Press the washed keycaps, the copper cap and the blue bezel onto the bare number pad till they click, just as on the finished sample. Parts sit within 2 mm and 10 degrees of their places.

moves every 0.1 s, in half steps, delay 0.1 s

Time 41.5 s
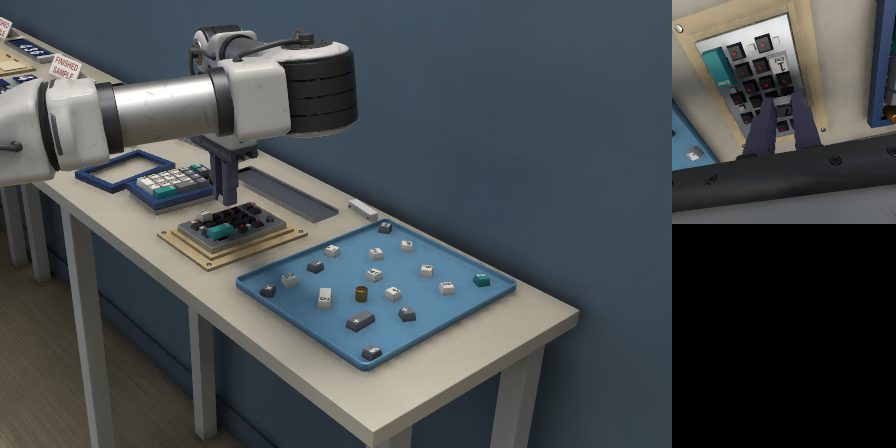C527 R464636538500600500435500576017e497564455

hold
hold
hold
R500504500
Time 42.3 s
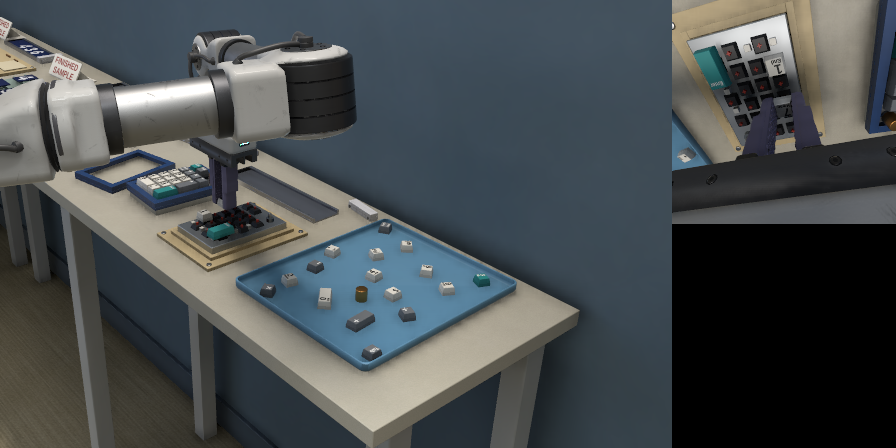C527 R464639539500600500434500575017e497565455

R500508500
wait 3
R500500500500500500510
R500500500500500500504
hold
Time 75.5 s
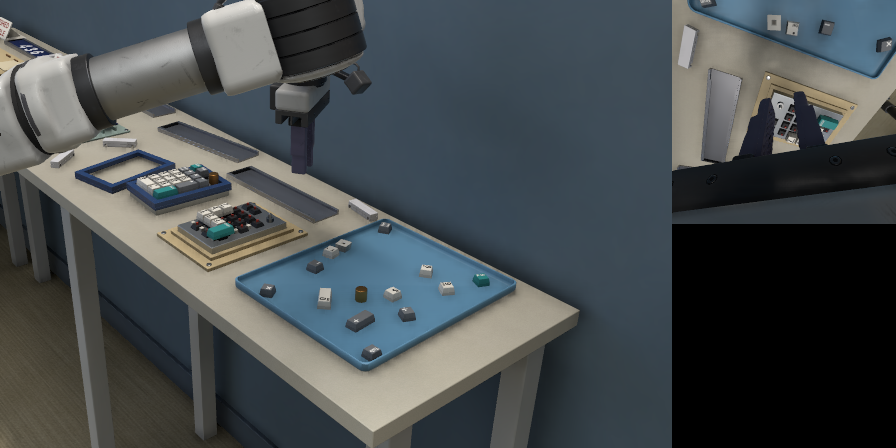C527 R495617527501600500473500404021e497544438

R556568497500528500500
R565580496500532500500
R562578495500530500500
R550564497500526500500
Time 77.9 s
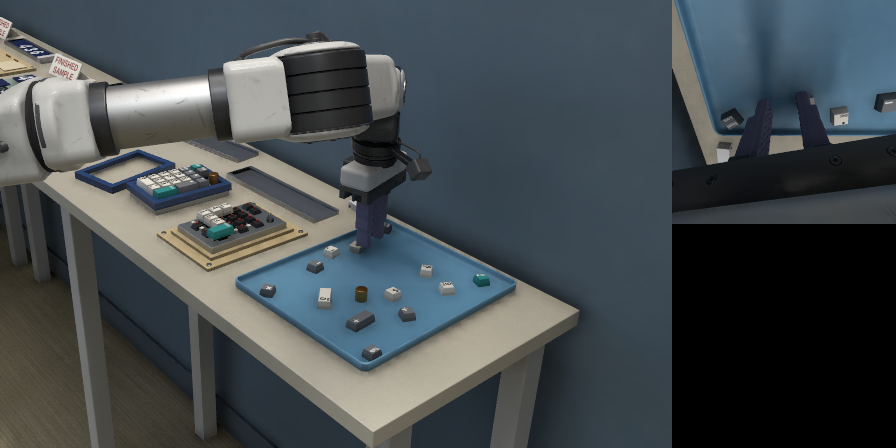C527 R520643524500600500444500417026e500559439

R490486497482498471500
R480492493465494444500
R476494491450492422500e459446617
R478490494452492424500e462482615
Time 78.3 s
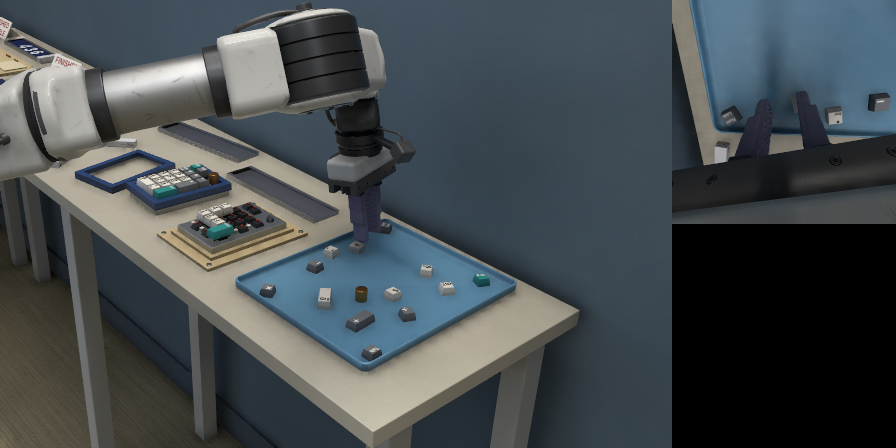C527 R517641523526595483446500416026e495549452

R485492497463494438500e469510592
R492494496477496460500e479514559
R492498499487496477500
hold
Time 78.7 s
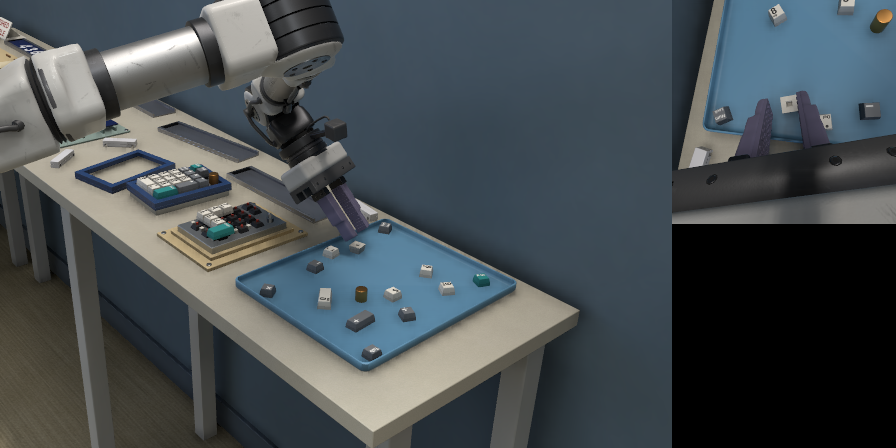C527 R515639522560572466450500414026e491550466

R499500498498500497500
hold
hold
hold
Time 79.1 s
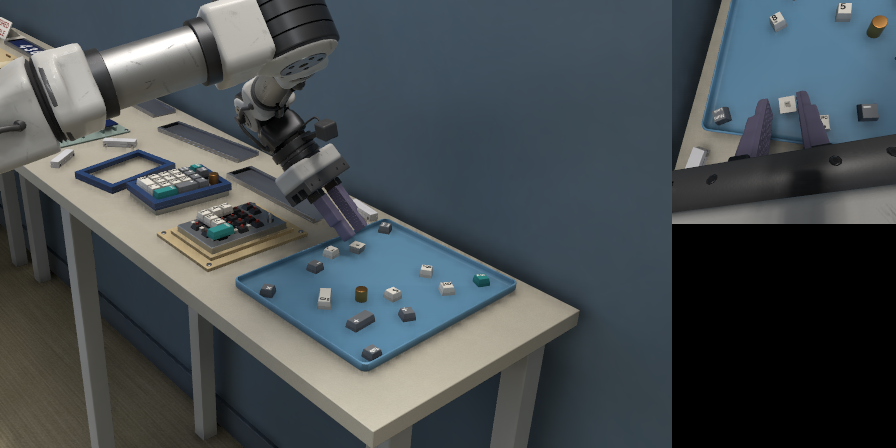C527 R514639522562570464450500413026e490550466

R502510499500504503500
R505520496500508503500
R506526495
R506522495
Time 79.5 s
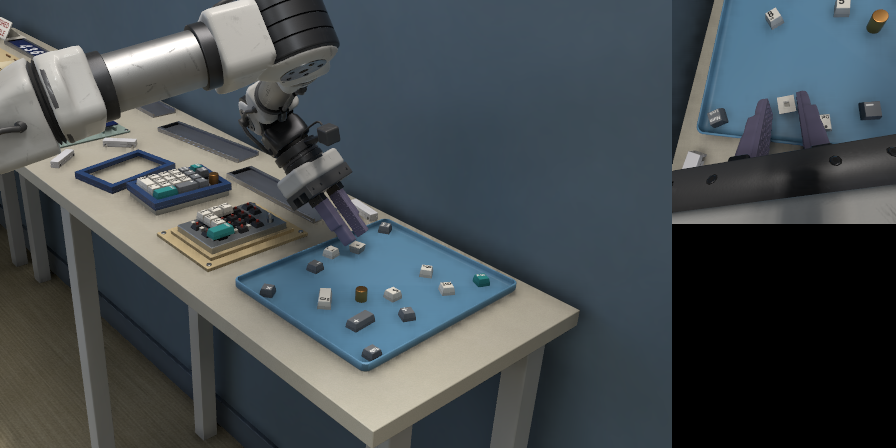C527 R515642521560571462447499415026e490553467

R505514496
R503508498
hold
R500502500
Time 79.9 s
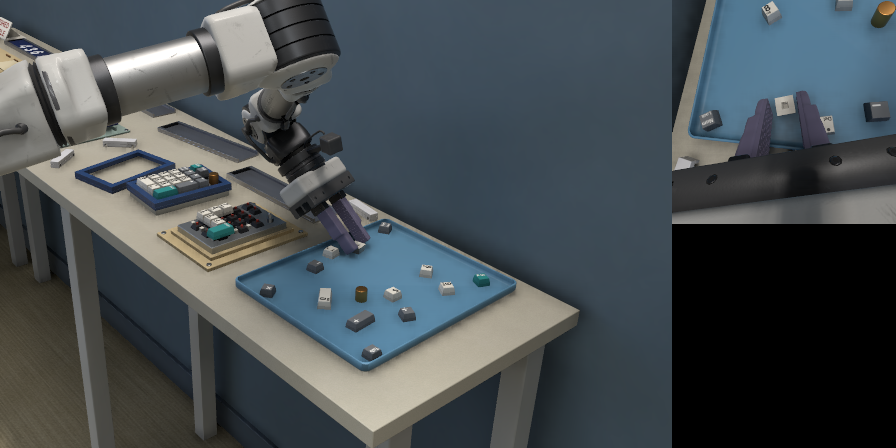C527 R516644521560571462447500415026e491554467

hold
hold
R500500500500500500487
hold
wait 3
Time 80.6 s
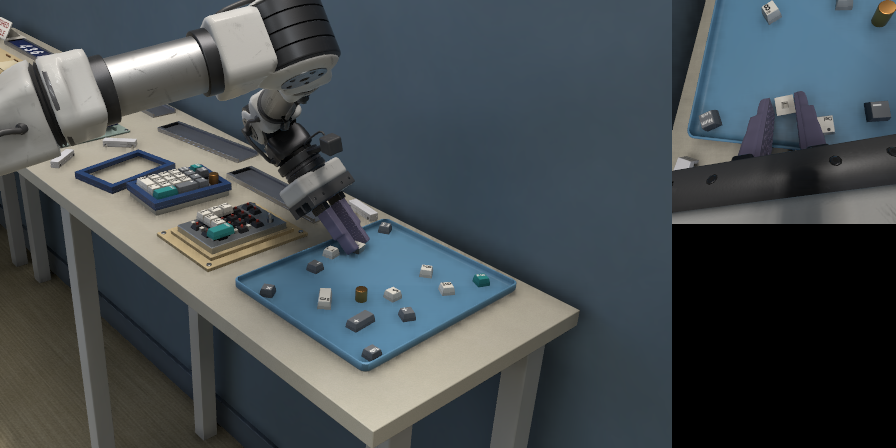C527 R516644521560571462447500415017e491554467

hold
R500496500500500500495
R502488499502500499500
R502484499505500504500
R502486499510500513500
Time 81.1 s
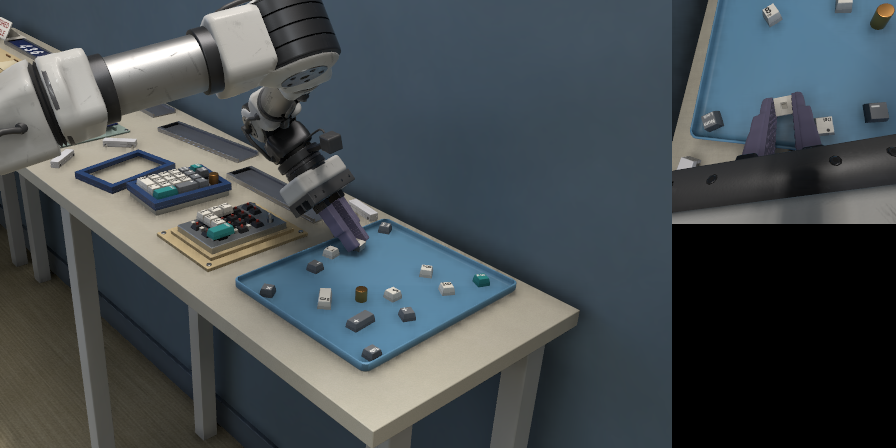C527 R516643521559572463447501415017e491553466

R502494499520502533500
R503500498531500554500
R504502499542500568500
R506500501547500575500
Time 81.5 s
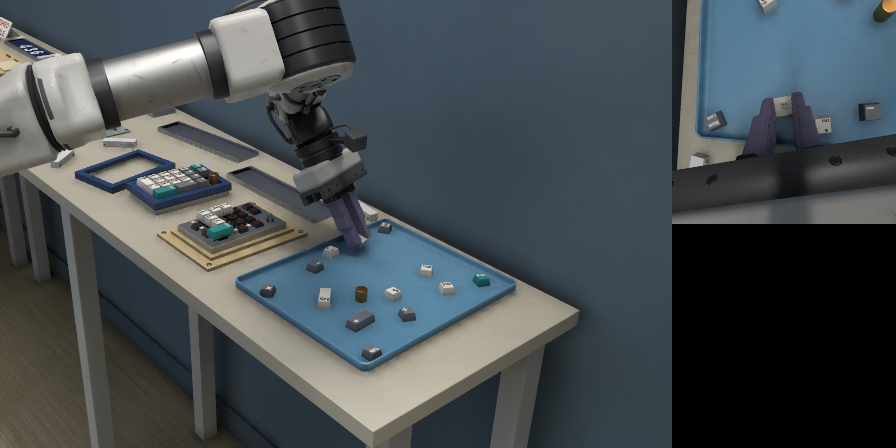C527 R516642520533592479447500415017e497553449

R504500502548500576500
R506500501548500576500
R506500501547500575500
R507500502546500573500
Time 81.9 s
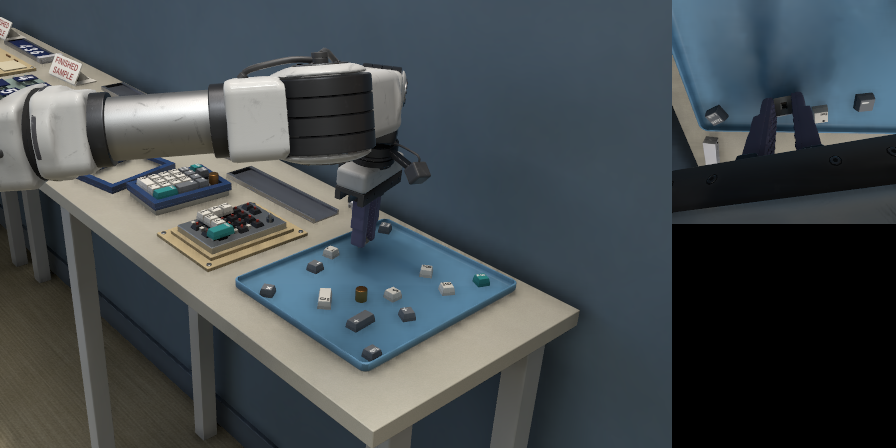C527 R517642520483598511447500415017e501567429

R505500504542500564500
R504500502535500552500
R502498499522500536500
R500500500513500520500
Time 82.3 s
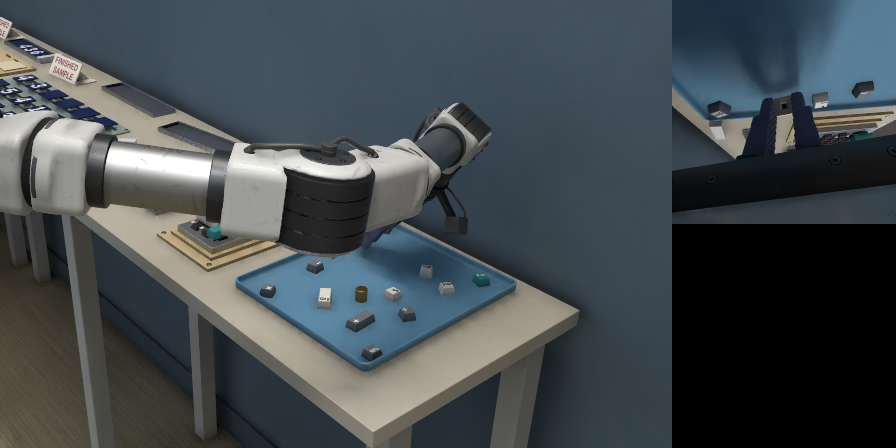C527 R518642520449580533447500415017e500584425

R500504500506500511500
R500512500
R500514500
R498512501
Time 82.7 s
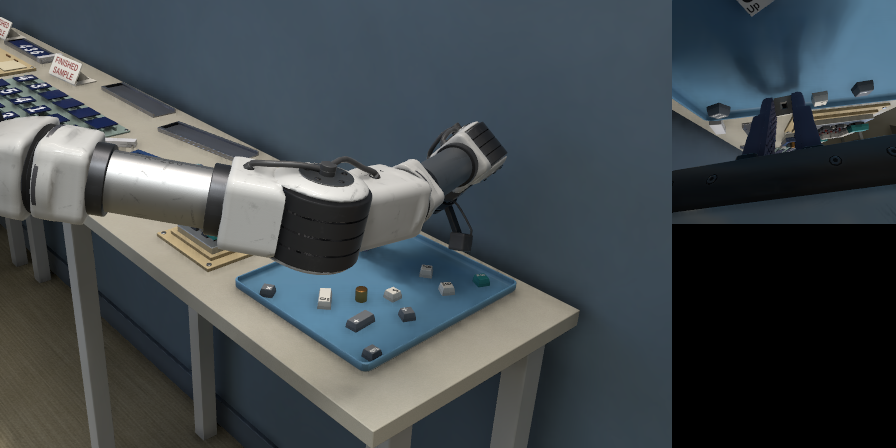C527 R518644521445576535447500415017e500586426

R500506500
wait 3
R500500500500500500510
R500500500500500500509
hold
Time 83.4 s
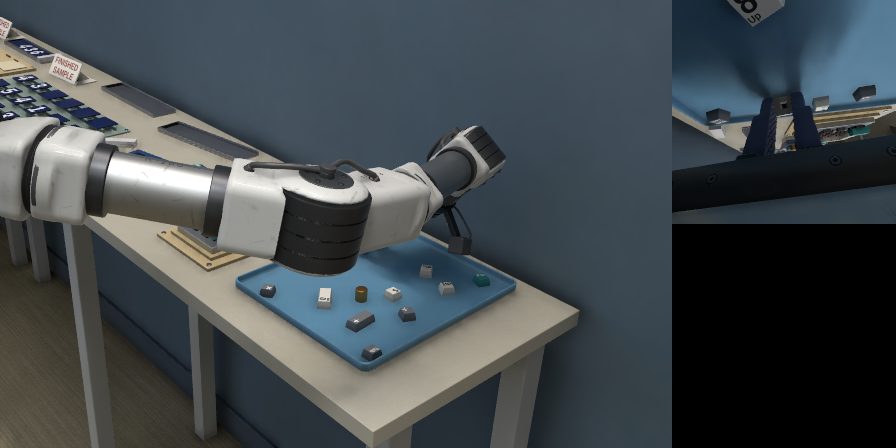C527 R518645521445576534447500415017e500587426

hold
hold
hold
R500496500497500492500
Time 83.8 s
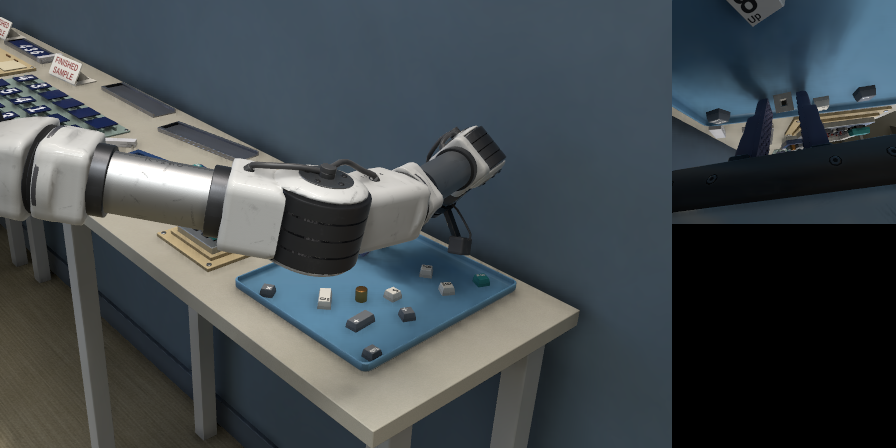C527 R518645521445576535447500415026e500587426

R500488500488500481500
R498484501474500459500
R496488501456500433500e510394520
R496492501446500413500
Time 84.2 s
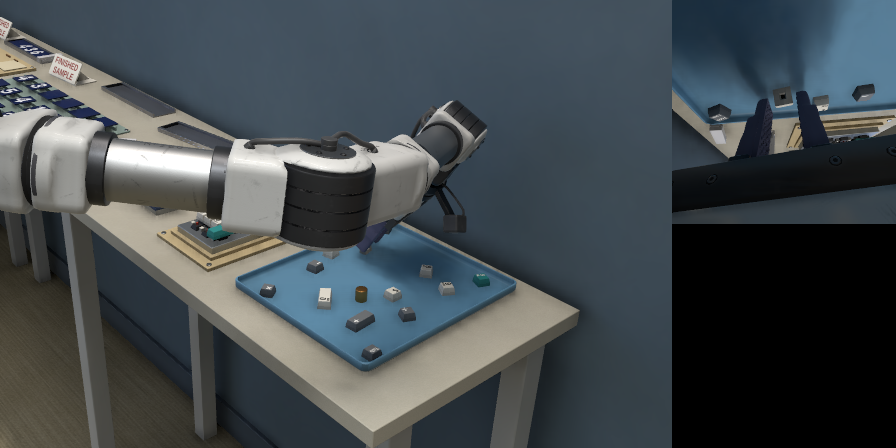C527 R518642521468593520447500415026e501574427

R496492501444500407500
R499492498442500408500
R500492500443500410500
R501492502449500418500
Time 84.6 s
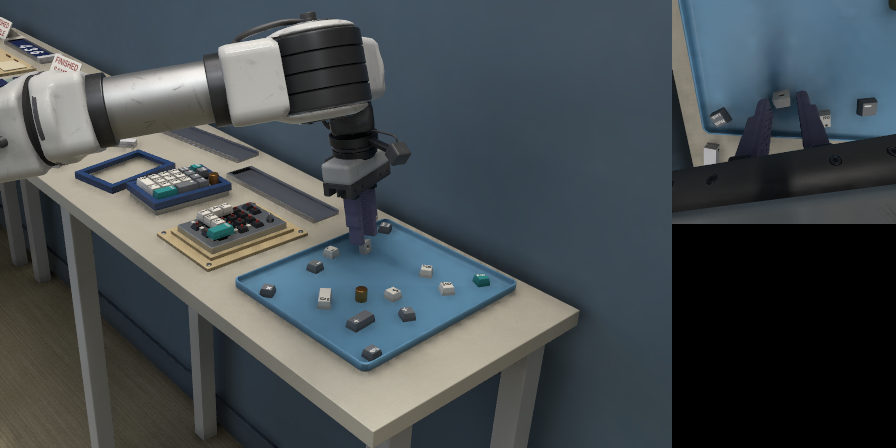C527 R517641521529594481447500415026e497551448

R500492503460500435500
R498494501472500456500
R500496500482500473500
R500498500490500487500
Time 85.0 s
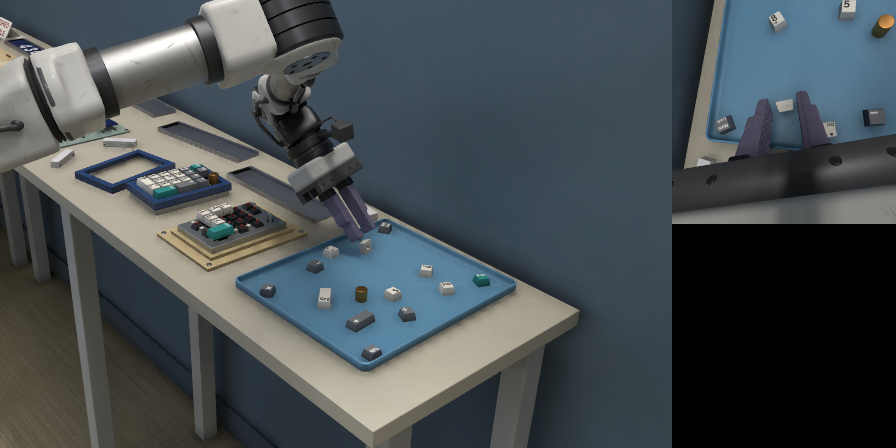C527 R517639521559573464447500415026e490549465

hold
R500500500499500498500
hold
hold
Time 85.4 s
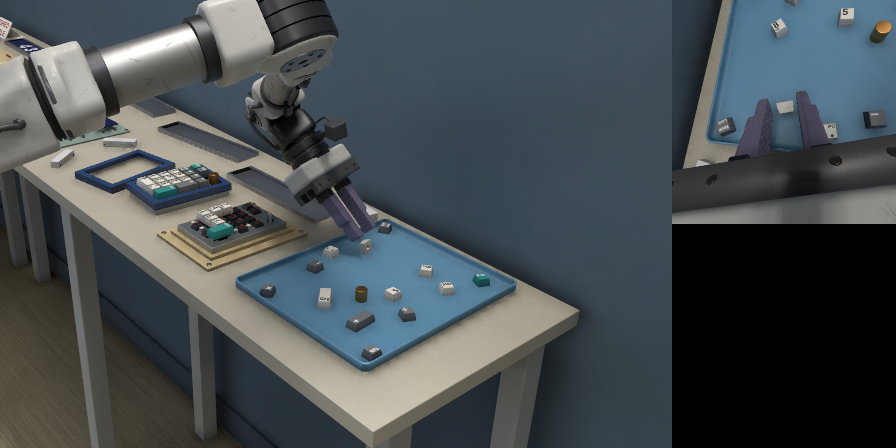C527 R517639521560570462447500415026e490550467

R503512498500502500500
R506522495
R509528495501502502500
R508522497
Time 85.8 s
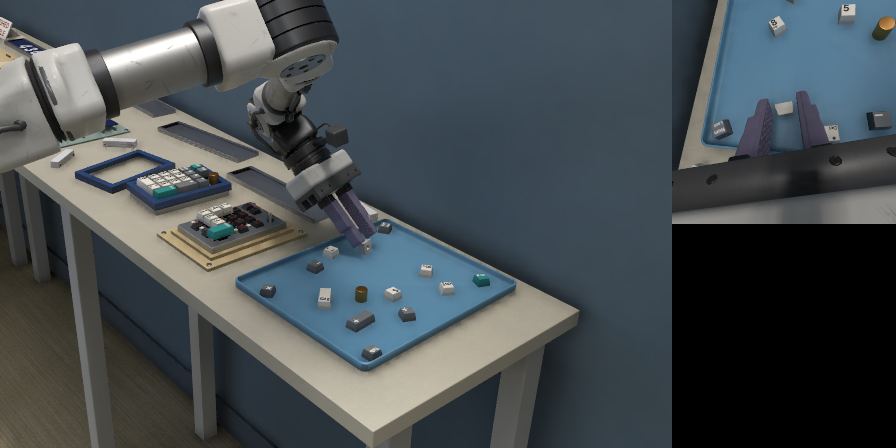C527 R518642521560571462446500416026e490552467

R506514498
R502508499
hold
R500502500
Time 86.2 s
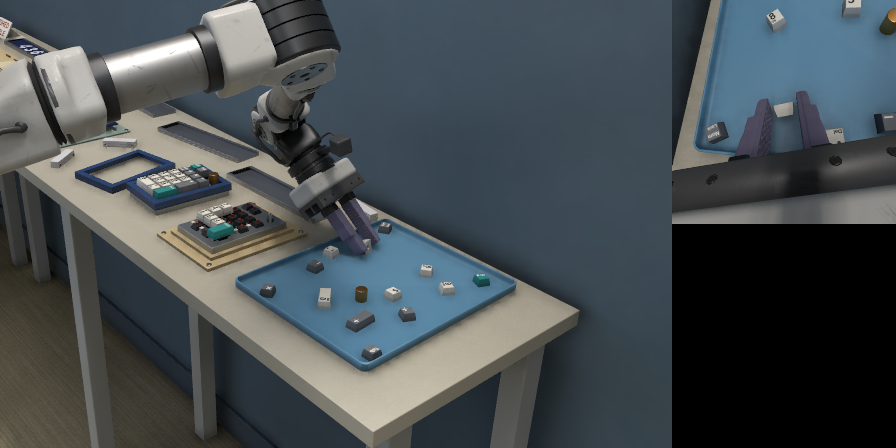C527 R519644520559571462446500416026e491553467

hold
hold
R500502500500500500487
hold
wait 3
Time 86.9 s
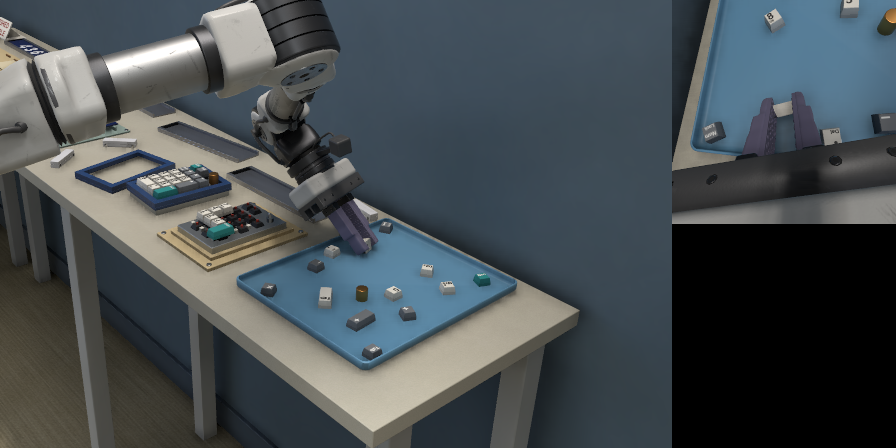C527 R519644520559571462446500416017e491553467

hold
R501496502500500500495
R503490500
R503484500502498506500
R502486499508498514500
R500494500519500531500
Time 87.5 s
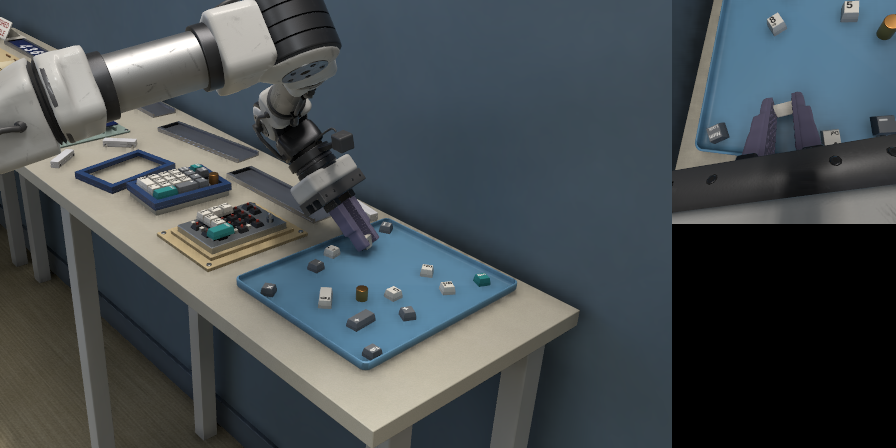C527 R519642521557574464447500415017e491551464

R499500498533502553500
R499502498544502570500
R500500500547500575500
R501500502547500575500
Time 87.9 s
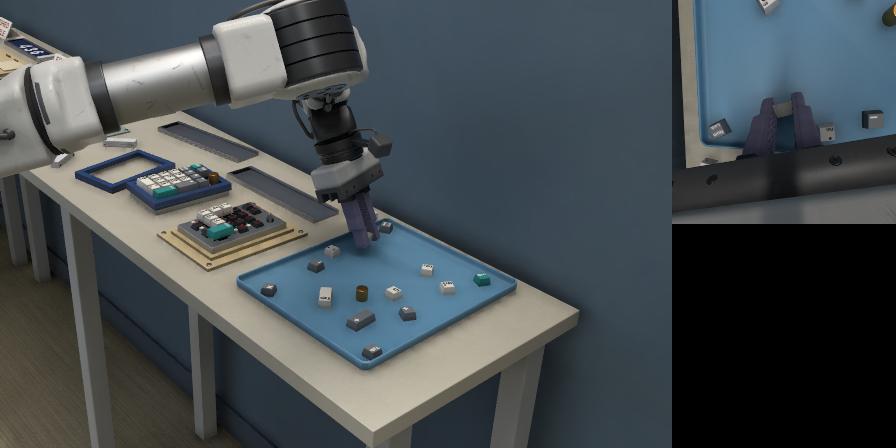C527 R519642520520597486446499416017e498554444

R500500503547500575500
R501500502550500575500
R501500502549500573500
R501500502542502564500
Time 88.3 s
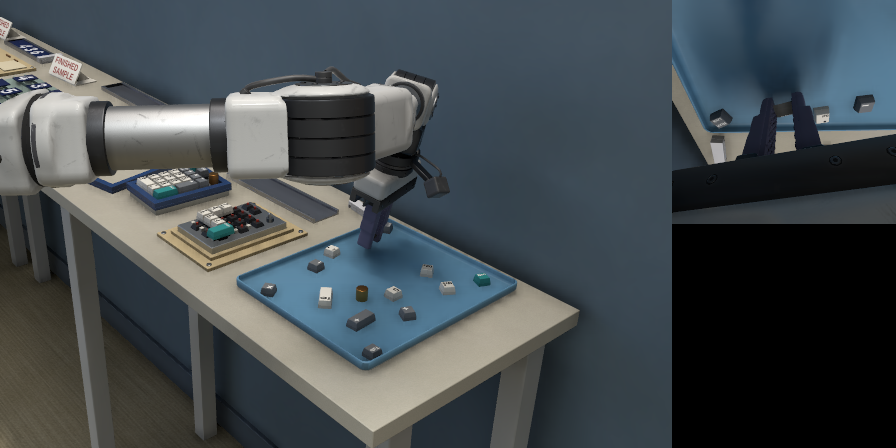C527 R519642520471594519446500416017e501572427

R498500501532500551500
R498500501522500536500
R499500498513500520500
R500504500506500511500
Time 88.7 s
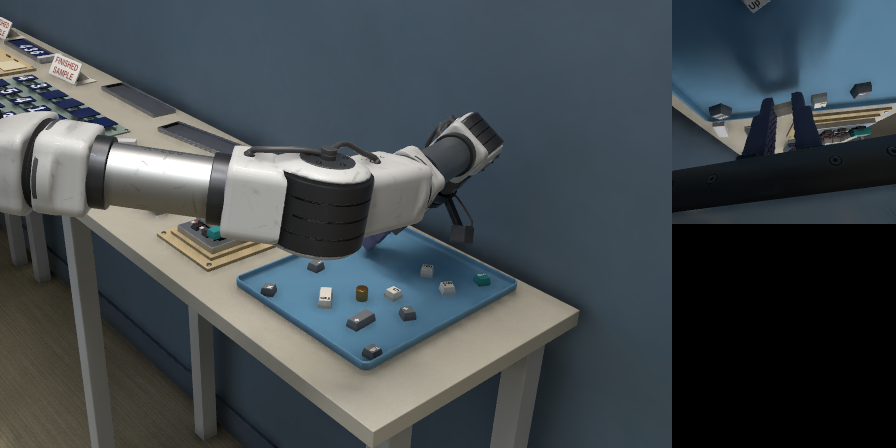C527 R519643520447578534446500416017e500584426

R500510500
R498512501
R500510500
R500506500
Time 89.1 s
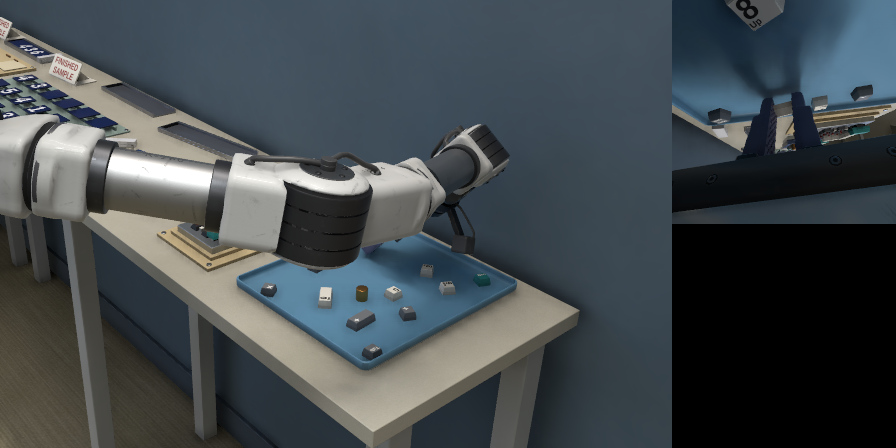C527 R519644520446577534446500416017e500585427

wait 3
R500500500500500500510
R500500500500500500505
hold
hold
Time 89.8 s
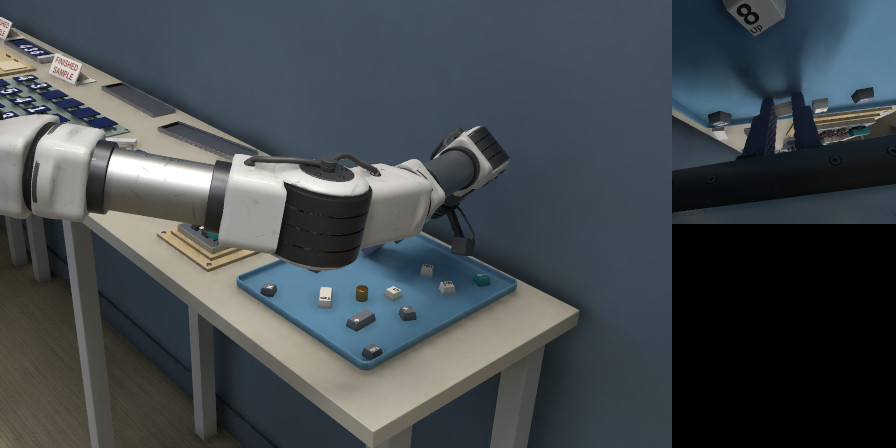C527 R519645520446577534446500416017e500585427

hold
hold
R500498500499500498500
R500490500493500488500
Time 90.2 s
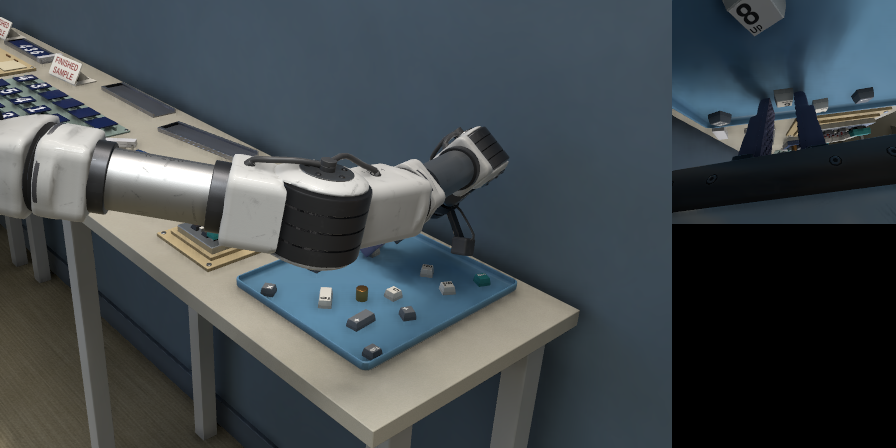C527 R519645520446577534446500416022e500585427

R499482498485500474500
R499480498468500449500e507418500
R499486498456500430500
R500490500458500432500
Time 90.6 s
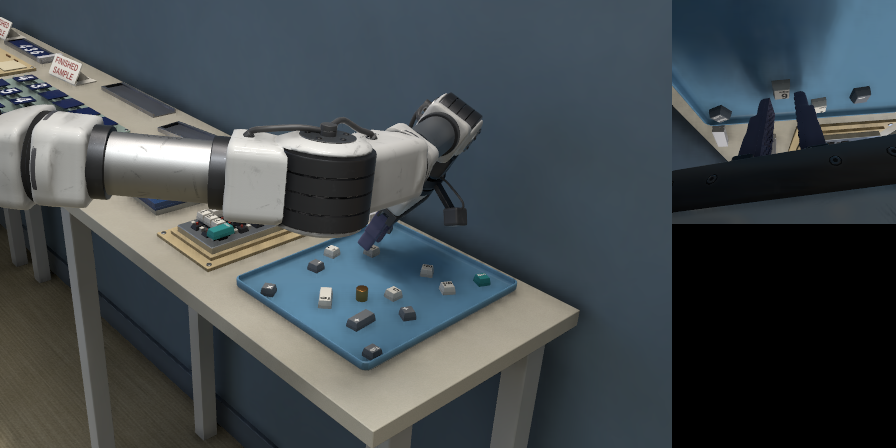C527 R519641520473595517446500416022e501571427

R502492499467500447500
R502496499480500467500
R500496500488500481500
hold
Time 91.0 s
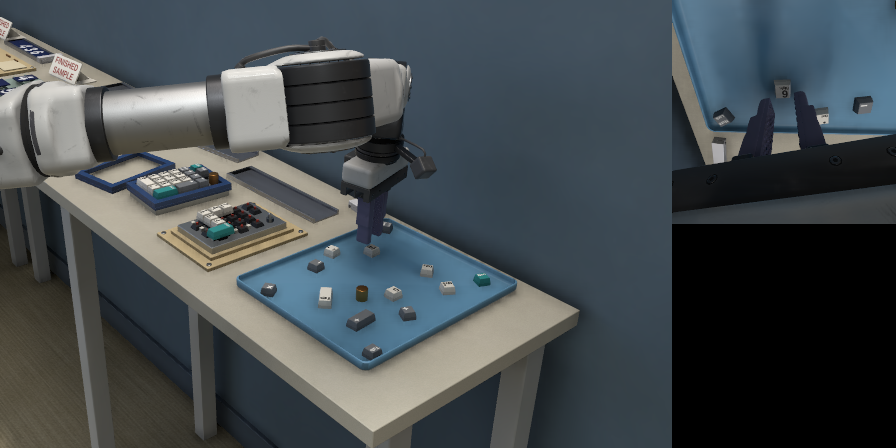C527 R519640520499600501446500416022e500559434

hold
hold
R503502498500514500500
R504502495500528500500
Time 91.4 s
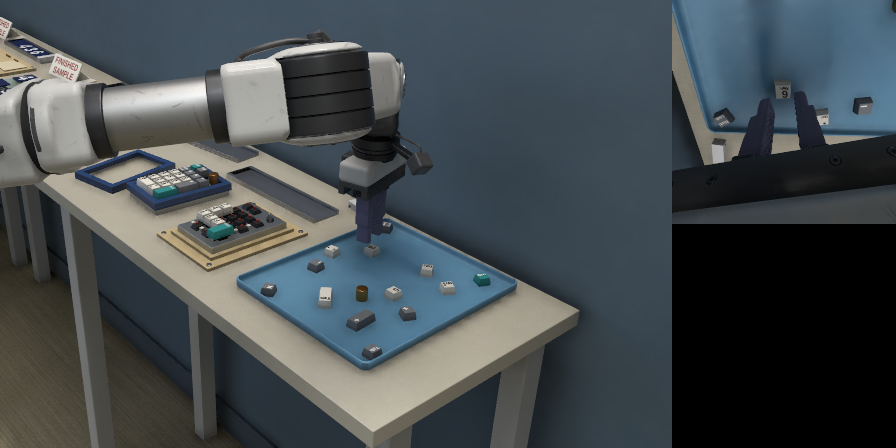C527 R519640520500600500444500417022e500558434

R504502495500528500500
R502500496500518500500
R502500499500510500500
hold
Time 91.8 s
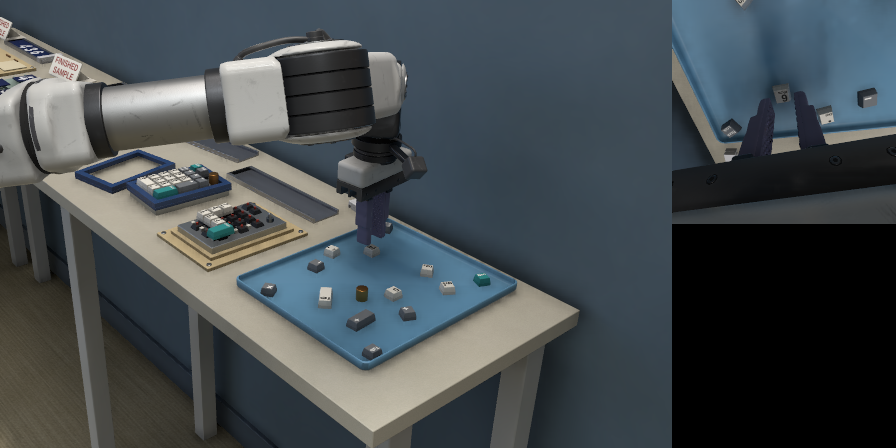C527 R520640519500600500432500426022e500558434

hold
hold
R501512502498500501500
R501526504498502501500
R501530504
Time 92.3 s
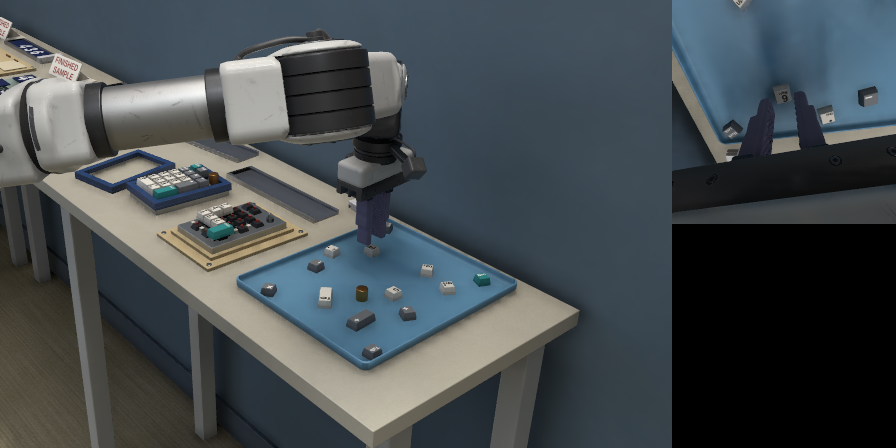C527 R520642519500600500432500427022e500559435

R500524503
R500516500
R500510500
R500504500
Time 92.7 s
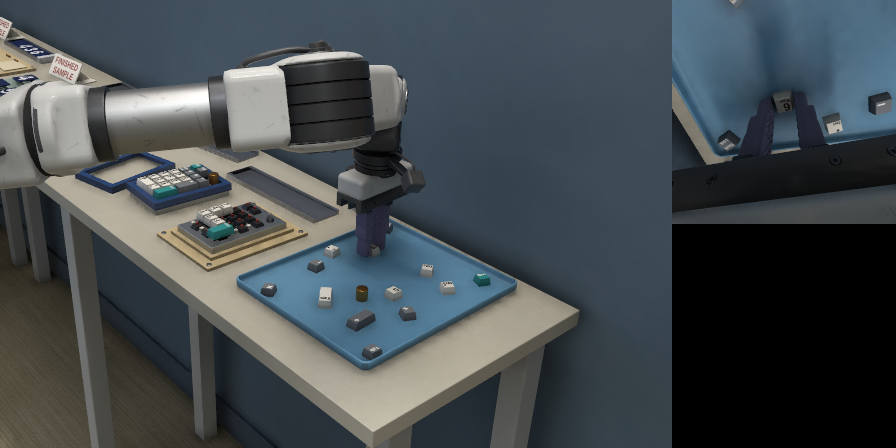C527 R520646520500600499431499428022e500561436

hold
hold
R500500500501500502492
hold
hold
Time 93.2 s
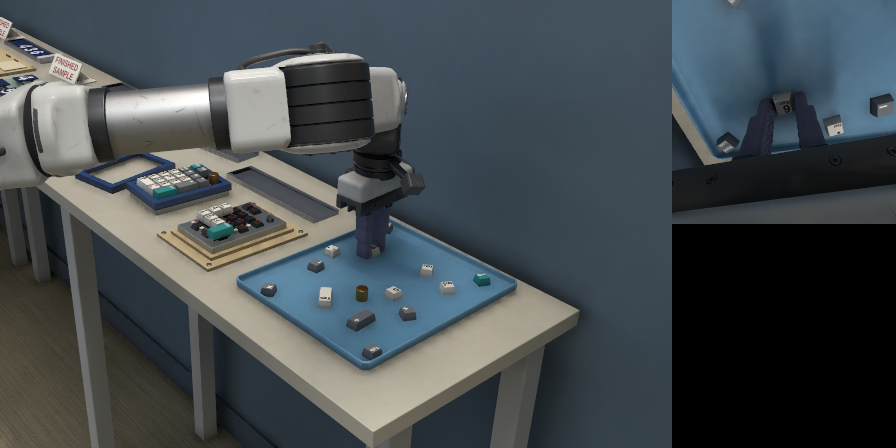C527 R520646520499600500431499427022e500561435

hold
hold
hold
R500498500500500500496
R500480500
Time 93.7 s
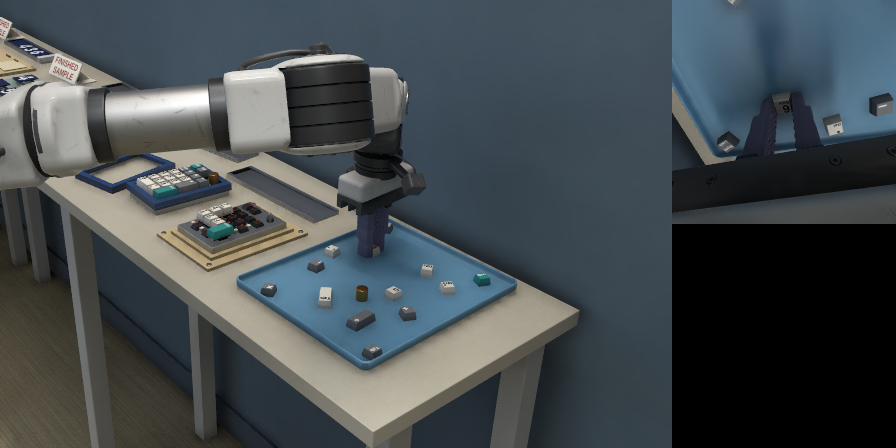C527 R520646520499600500431499427017e500561435

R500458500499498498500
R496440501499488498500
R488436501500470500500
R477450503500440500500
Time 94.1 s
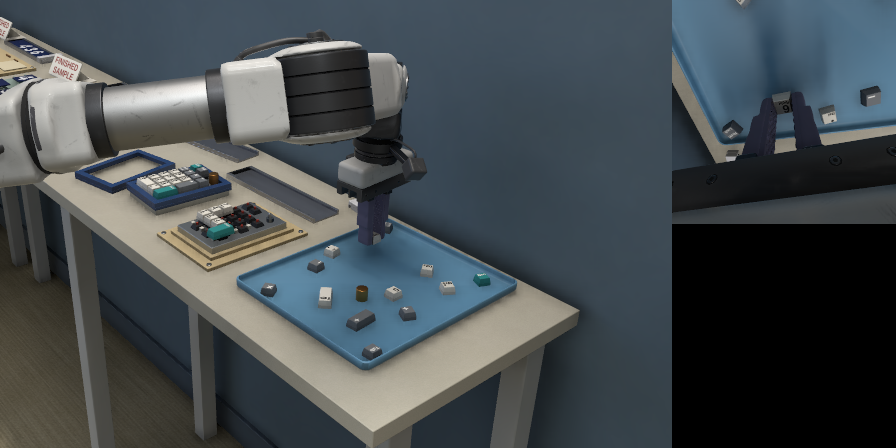C527 R519638520500600500435500424017e500556434

R465470504500414500500
R459488506500400500500
R460496508500398500500
R460500508500398500500
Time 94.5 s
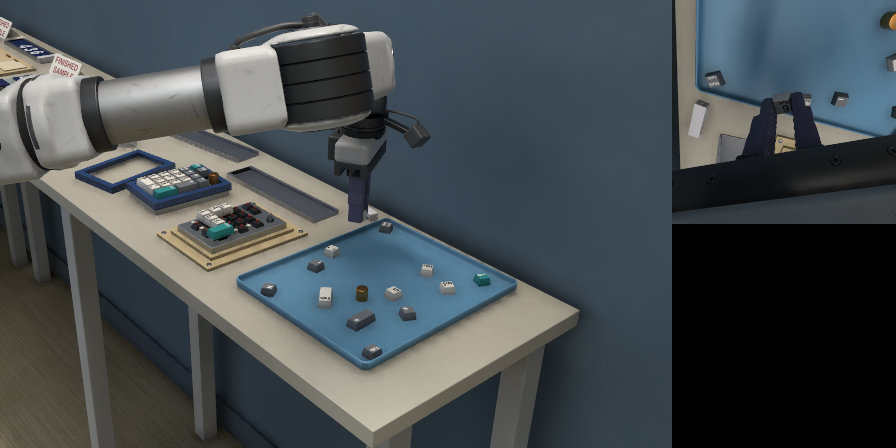C527 R513632521500600500488500401017e499555433

R459500509501398502500
R458500507501396502500
R459502506500396500500
R460502508502396499500
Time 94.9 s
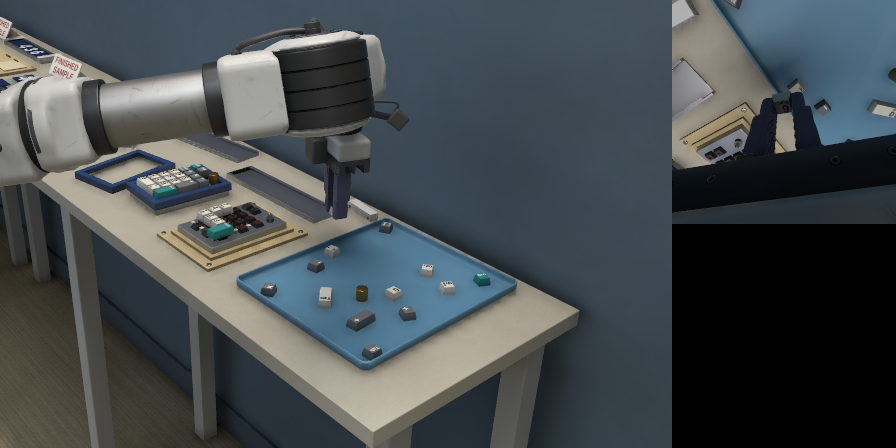C527 R505632523500600500556500417017e500556433

R459500509501398502500
R459498506501398502500
R459498506500396500500
R459500506502396499500
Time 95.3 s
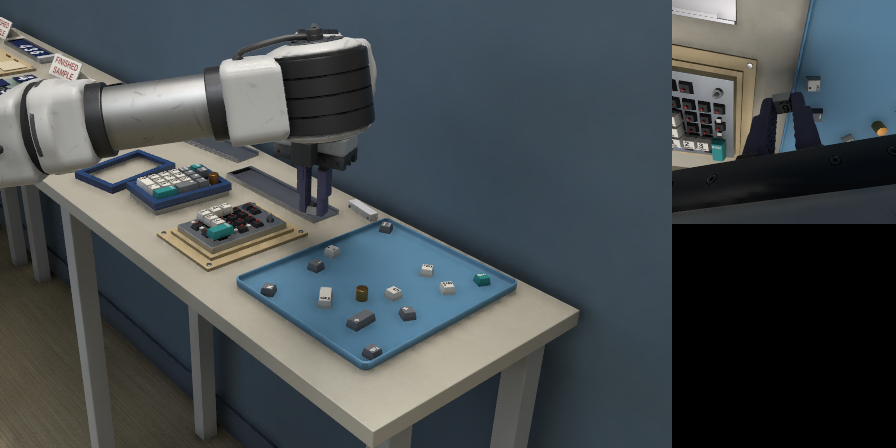C527 R496632524500600501597500474017e500558434

R459500509500396500500
R459500506500398500500
R460500508500398500500
R459500506500396500500
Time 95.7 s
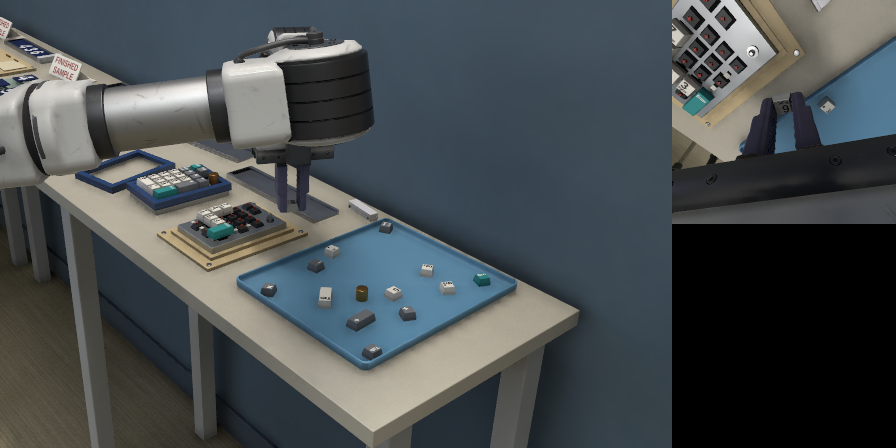C527 R488632525500600501590500544017e500559436

R459500509500396500500
R459500506500396500500
R459500506500398500500
R459500506500398500500
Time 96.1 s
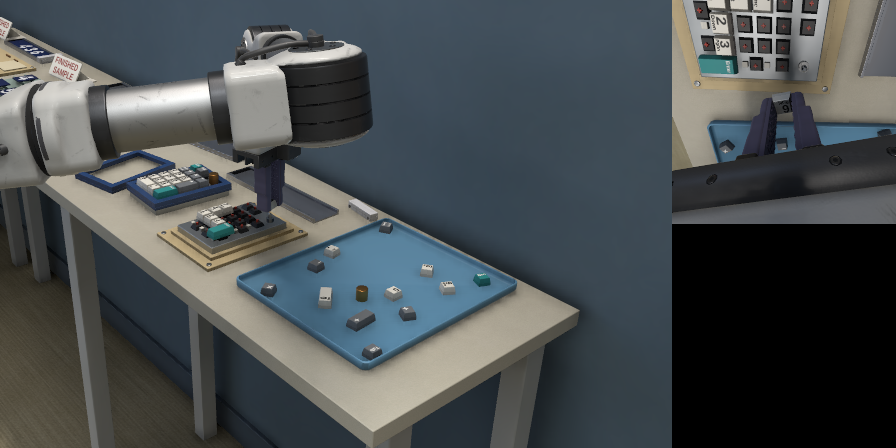C527 R480632527500600501539499592017e500560439

R459502509500398500500
R460508508500398500500
R462514506500402500500
R468518504500420500500
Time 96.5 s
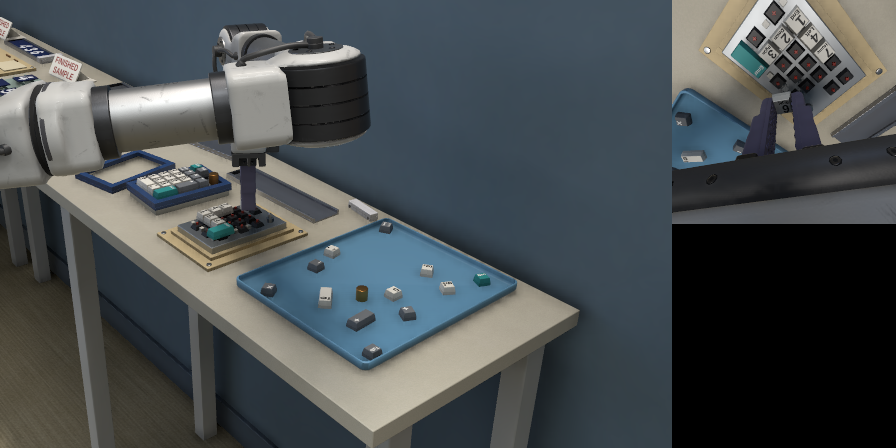C527 R472633529500600500469500595017e499562443

R475516504500440500500
R485512504500462500500
R494508502500478500500
R497504500
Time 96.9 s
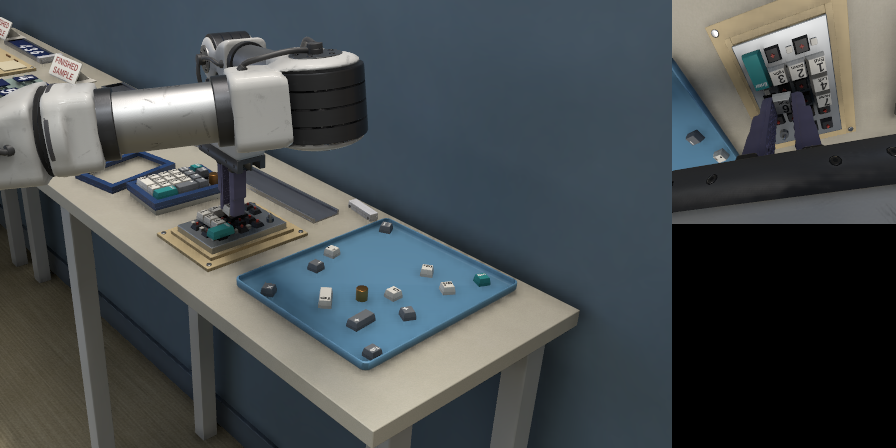C527 R468636529500600500436500577017e499564445

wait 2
R500500500500500500500
hold
R500502500
R500504500
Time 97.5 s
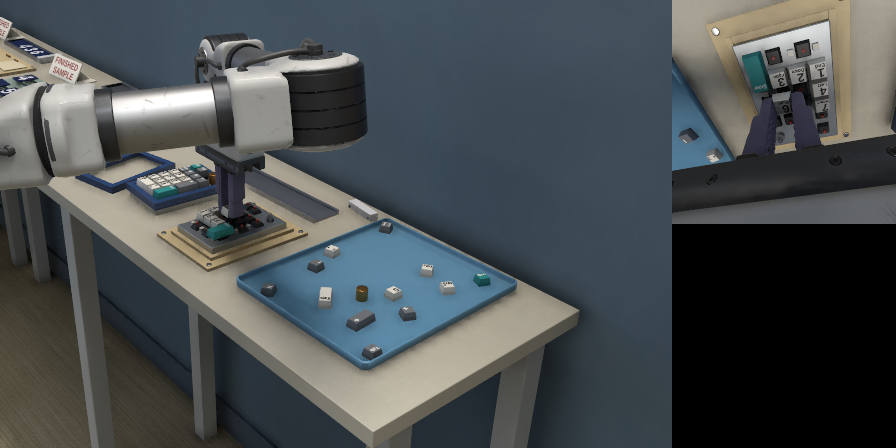C527 R467636529500600500434500576017e499564445

R500510500500498500500
R500518500
R499518498
R500512500
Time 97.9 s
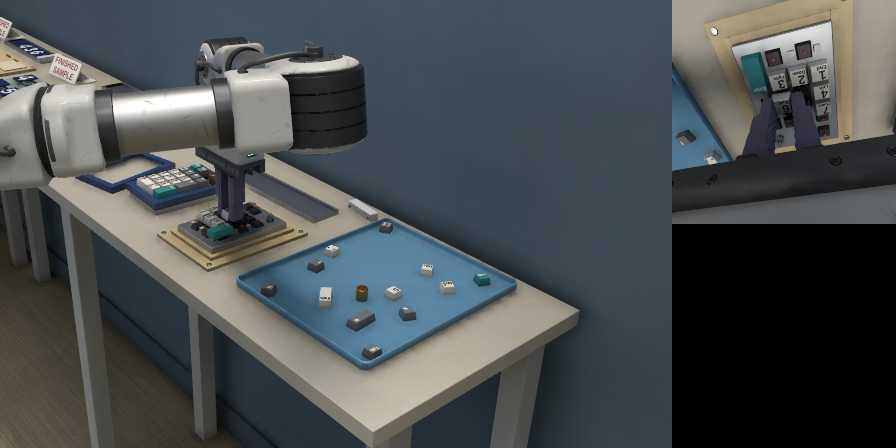C527 R467639529500600500434500575017e499565445

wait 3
R500500500500500500510
R500500500500500500504
R500492500
R502482499
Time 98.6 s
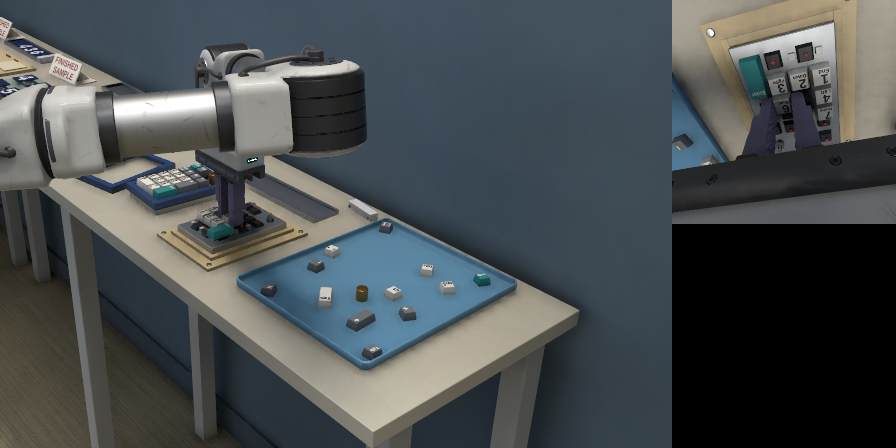C527 R467640529500600500434500575017e499565445

R505478494
R511488481
R511500479
R509506485
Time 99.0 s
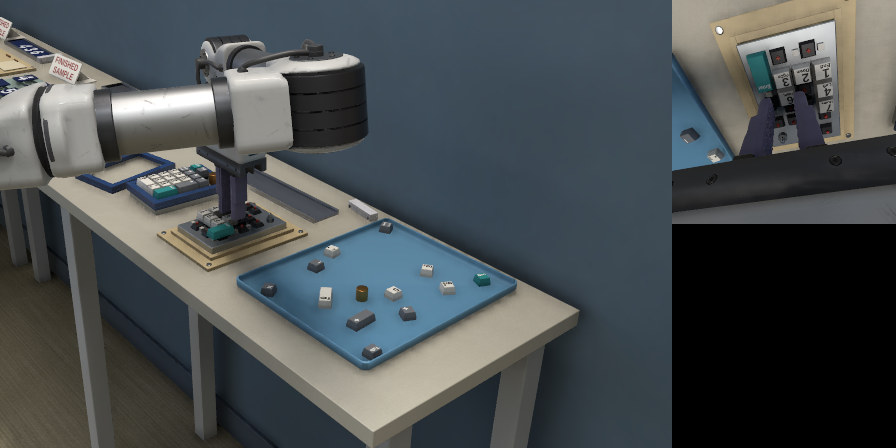C527 R469636527500600500434500575021e500564442

R504512495
R500518500
R500518500
R500518500
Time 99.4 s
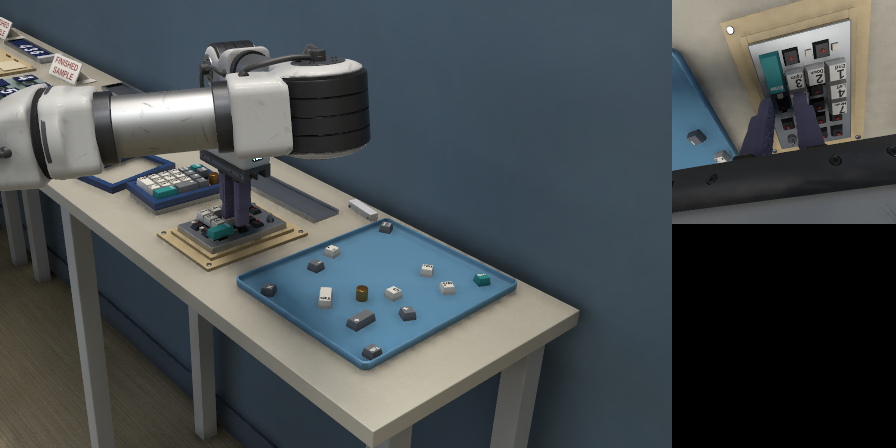C527 R469638526500600501434499575021e500564441

hold
hold
R500494500499500498519
R500476497499502498500e498492501
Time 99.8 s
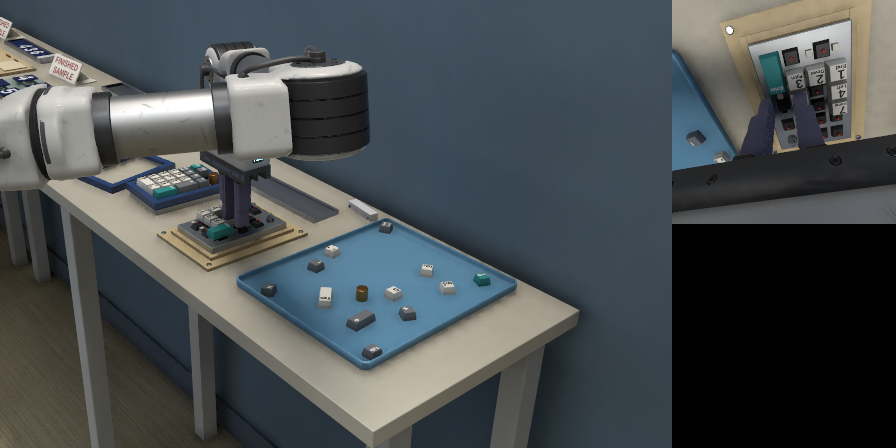C527 R469638526500600501434499575021e500564441

R510466487499508498500
R526470468500516500500
R554482439500532500500
R575494414500548500500
